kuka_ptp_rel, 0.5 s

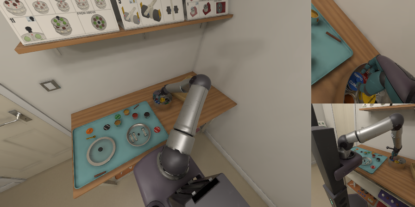R joints 54 66 35 81 -1 17 -60, 613 -225 935, 0 0 -100, 96 30 0, 15, tips 15 26 124, 15 69 125, 7 43 72, -10 41 64, -21 39 58. Torso joints 824. Base. Camera 11 114 1706, 56 -31 -77, -48 -88 0

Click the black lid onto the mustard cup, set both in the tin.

PTP_REL {A1 -6.87, A2 -8.84, A3 -0.86, A4 10.52, A5 1.77, A6 -5.56, A7 6.53}
GRIP(7.9)
SET_thumb({thumb_x 0.3, thumb_y 0.8, thumb_z -0.4})
SET_index({index_x 0.1, index_y 0.0, index_z 0.2})
SET_middle({middle_x -0.1, middle_y -0.2, middle_z 0.5})
SET_ring({ring_x -0.9, ring_y 0.2, ring_z -0.5})
SET_little({little_x -0.3, little_y 0.0, little_z 1.0})
